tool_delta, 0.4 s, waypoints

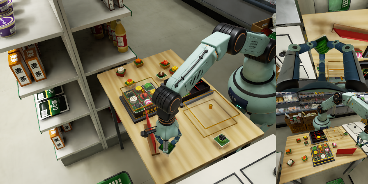R 39 800 552, -1 100 -1, 17 1 99, 34, tips 0 -25 146, 21 12 146, -22 13 146. Base. Camera 927, -6 67 74, 100 10 0

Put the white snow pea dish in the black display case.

R501572426500499499485t500507497i493495497m508494496 B500500500
